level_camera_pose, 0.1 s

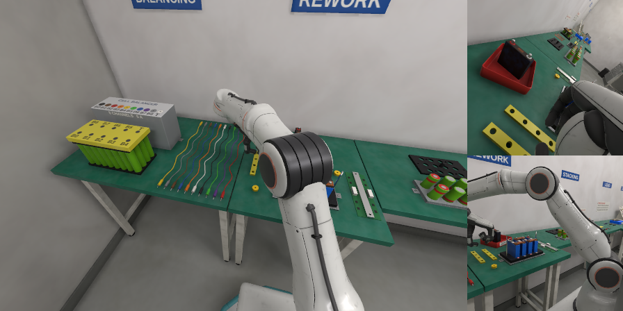R 121 551 613, 5 100 -1, 99 -5 -13, 19, tips 24 39 154, 24 95 157, 9 62 105, -14 57 93, -30 56 84. Base. Camera 626, 0 67 74, 100 0 0
R530638403505600499599495487019t500500500i500500500m500500500r500500500l500500500 B500500500

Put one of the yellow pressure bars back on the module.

R527647407503600499597497476019m500500499l500500499
